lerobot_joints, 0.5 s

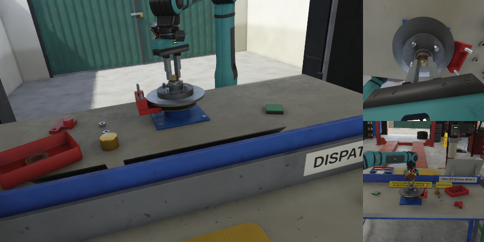R joints 53 -5 102 0 83 117, 389 -439 146, 0 0 -100, 17 -98 0, 23. Camera 1168 -785 371, -82 38 -42, 45 89 -8
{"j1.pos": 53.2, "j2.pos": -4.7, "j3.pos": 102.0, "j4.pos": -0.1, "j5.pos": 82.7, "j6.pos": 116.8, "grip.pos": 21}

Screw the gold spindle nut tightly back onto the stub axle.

{"j1.pos": 53.4, "j2.pos": -4.7, "j3.pos": 102.1, "j4.pos": 0.3, "j5.pos": 82.5, "j6.pos": 120.0, "grip.pos": 31}
